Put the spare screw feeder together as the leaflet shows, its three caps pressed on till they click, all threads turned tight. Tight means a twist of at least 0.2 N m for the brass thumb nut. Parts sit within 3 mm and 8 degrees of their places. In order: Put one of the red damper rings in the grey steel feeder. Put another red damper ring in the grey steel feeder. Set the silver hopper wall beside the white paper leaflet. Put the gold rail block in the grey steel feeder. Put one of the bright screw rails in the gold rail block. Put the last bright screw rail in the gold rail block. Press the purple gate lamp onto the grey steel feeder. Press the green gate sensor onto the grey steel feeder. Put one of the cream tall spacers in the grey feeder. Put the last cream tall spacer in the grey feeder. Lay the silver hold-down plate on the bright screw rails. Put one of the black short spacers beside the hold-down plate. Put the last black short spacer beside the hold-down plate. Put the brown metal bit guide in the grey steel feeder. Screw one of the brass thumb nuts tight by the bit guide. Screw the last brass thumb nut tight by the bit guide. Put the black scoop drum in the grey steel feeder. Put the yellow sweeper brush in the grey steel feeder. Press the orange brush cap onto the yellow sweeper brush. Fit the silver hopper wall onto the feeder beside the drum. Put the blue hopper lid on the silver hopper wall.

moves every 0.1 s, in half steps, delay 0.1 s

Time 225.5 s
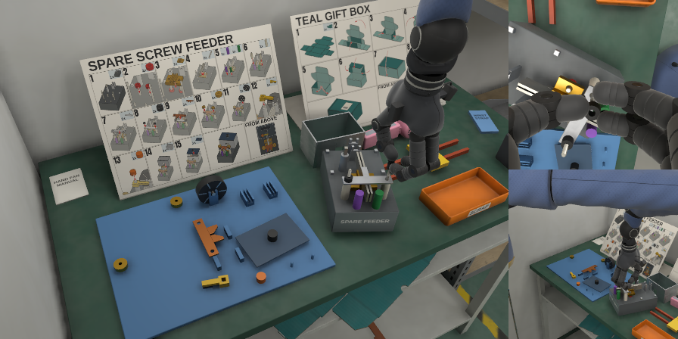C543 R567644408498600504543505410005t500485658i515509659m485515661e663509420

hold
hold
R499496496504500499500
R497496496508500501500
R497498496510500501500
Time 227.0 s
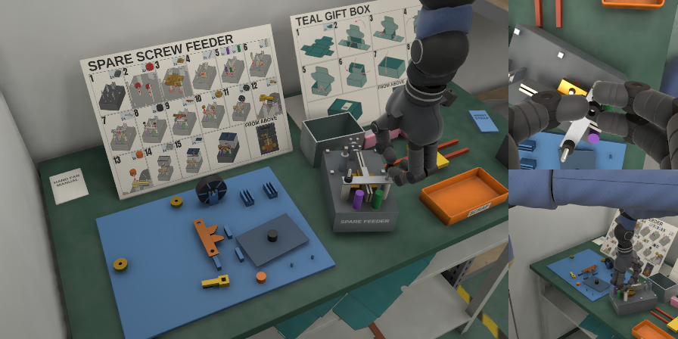C543 R567646408499599512543512410005t500484659i515509659m485514661e660510421

R499504496
R501510496
R502514498
R500514498
R499512496
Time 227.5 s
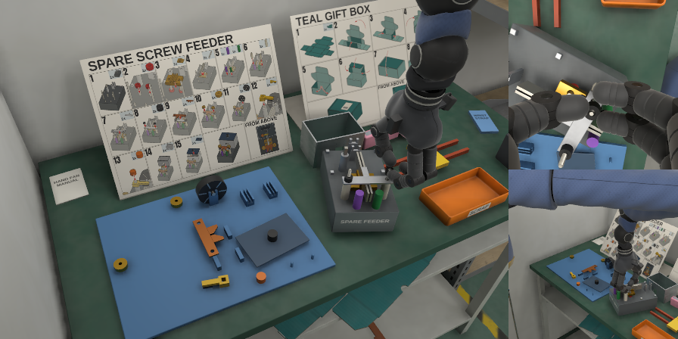C543 R567649408499599512543512410005t500484659i515509659m485514661e659512421

R499508496
R499506496
R500504498
R500502498m500496497
R500500498
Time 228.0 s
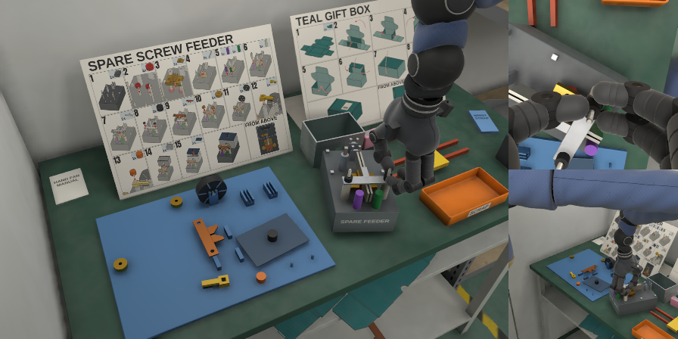C543 R567652408499599512543512410005t500484659i515509659m485514661e659513422

hold
R499498496
hold
hold
Rt500502499m500497499
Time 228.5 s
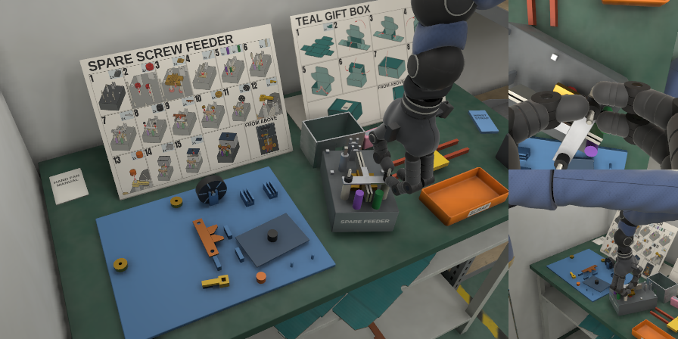C543 R567652408499599512543512410005t500484658i515509659m485514661e658513422

Rt500501500m500499500
Rt500499500i500501500m500501500
Rt500497500i500503500m500502500
Rt500496500i500504500m500504500
R500498498t500495500i500505500m500505500
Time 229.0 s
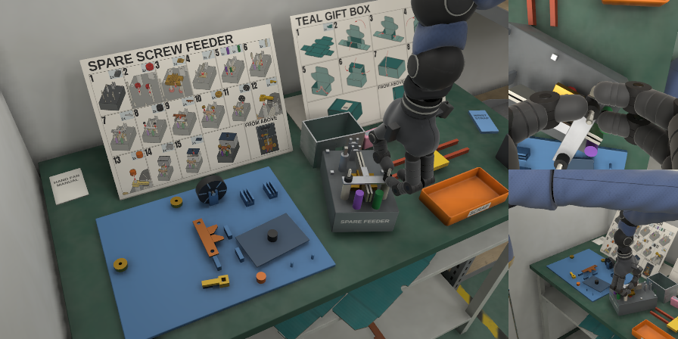C543 R567652408499599512543512410010t500482659i515511659m485516661e658513422

Rt500489501i500515501m500511500
Rt500483501i500520501m500517500
Rt500487500i500518501
Rm500508499
hold
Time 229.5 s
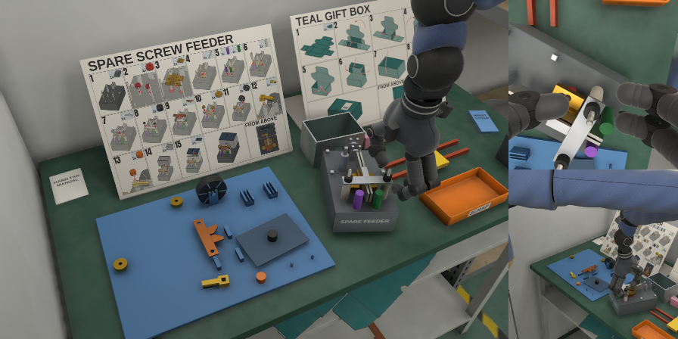C543 R567652408499599512543512410046t500465659i515533660m485534661e658513422

hold
R499494496
R499484496
R500470498
R500454498e518480496
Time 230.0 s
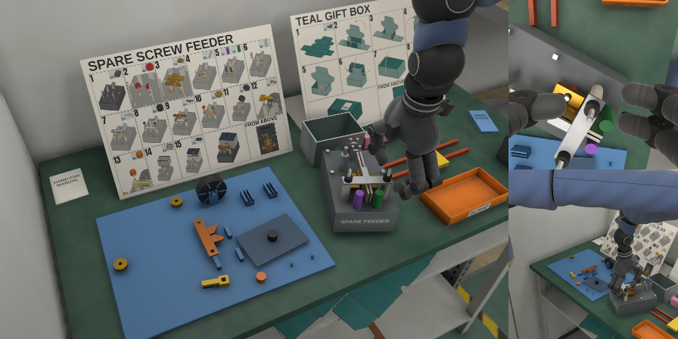C543 R567649408499599512543512410048t500464659i515534660m485535660e660512421

R497442496498498500500e518472496
R481436492498496498500e498476502
R460438489500492498500e471478512
R433456485499478496500
R415478481497466494500
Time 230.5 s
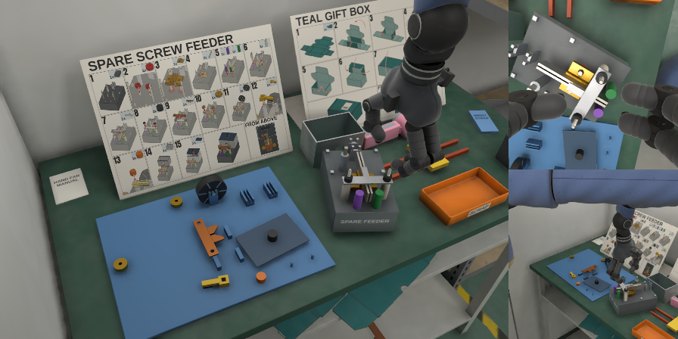C543 R558634406498599511551511415048t500464659i515534660m485535660e653505423

R409488480497460494500
R414492479497458494500
R419494481497458496500e409494516
R416496479498458498500e415490511
R416496479498458498500
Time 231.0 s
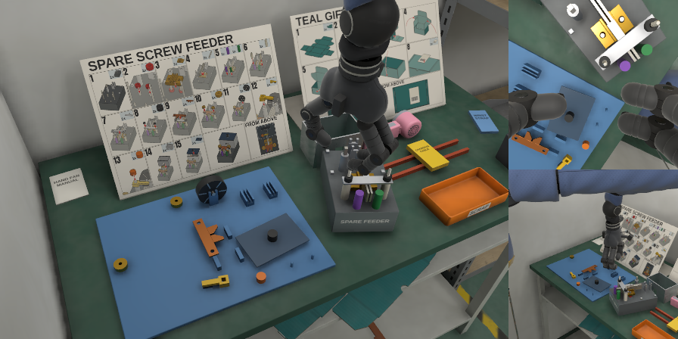C543 R534633401499600508581506441048t500464659i515534660m485535660e625502429

R417496481497458496500
R415494481498458498500
R415500481498458498500
R417500481498458498500e421496497
R417500481498458498500e418496493
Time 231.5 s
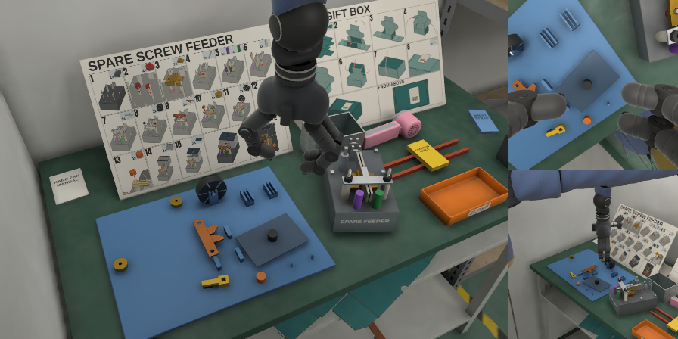C543 R510633397500600505598501478048t500464659i515534660m485535660e600501429

R417508481496458499500e420502491
R419518481496458501500
R423530482498458500500
R431542483498460500500
R442556486498460500500
